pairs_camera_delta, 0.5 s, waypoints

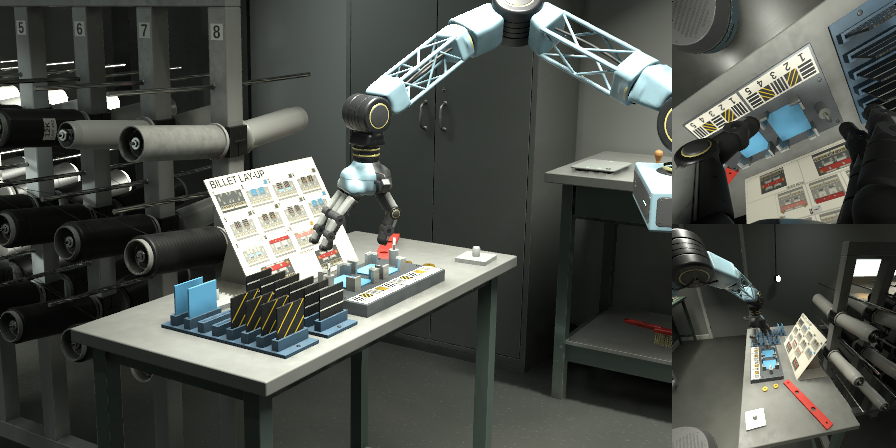R 63 30 2159, -1 97 26, -93 8 -37, 108, tips 0 -45 175, 30 107 170, 0 87 178, -30 107 170. Base. Camera 1509, 0 -98 -22

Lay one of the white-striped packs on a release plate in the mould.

position x=-35 y=+21 z=-108 rotation rx=+21.8 ry=-28.4 rz=+8.7 grip=-1 thumb thumb_x=+0 thumb_y=+0 thumb_z=+0 index index_x=+0 index_y=+1 index_z=+0 middle middle_x=+0 middle_y=-1 middle_z=+0 ring ring_x=+0 ring_y=+1 ring_z=+0 | base forward=+0 left=+0 turn_left=+0.0
